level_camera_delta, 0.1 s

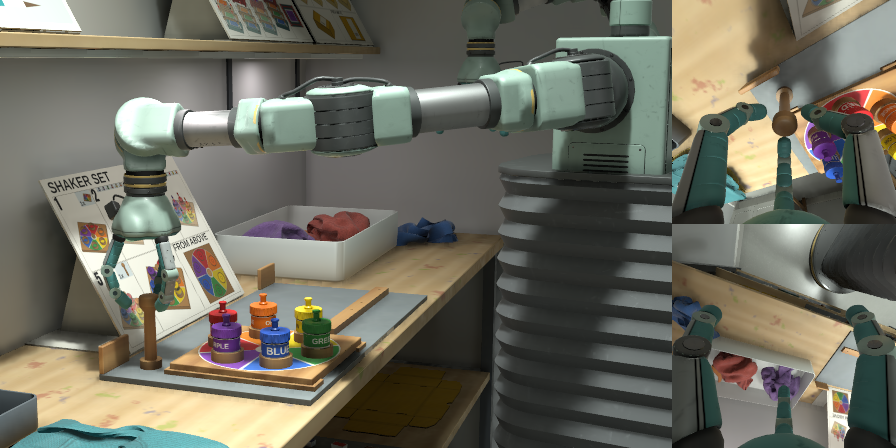R 302 141 2092, 0 100 0, -50 0 -87, 142, tips 0 -82 147, 71 41 147, -71 41 147. L -268 335 1376, 0 100 0, 30 0 95, 46, tips 0 31 146, 27 -15 147, -27 -15 147. Base. Camera 447, 0 16 99, 100 0 0

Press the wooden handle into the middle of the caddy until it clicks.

R500500500500500500500 L500500500500500500481t500488500i489506500m511506500 B500500500
